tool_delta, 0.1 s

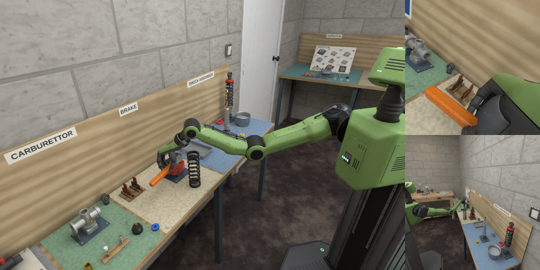R -177 616 827, -8 99 -15, -95 -2 32, 17, tips 16 30 125, 21 64 125, 4 60 125, -12 55 120. Base. Camera 768, -2 48 88, 100 3 0

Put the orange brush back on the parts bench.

R518500553502503498485t502527490i499485494m500492497r500495498 B500500500
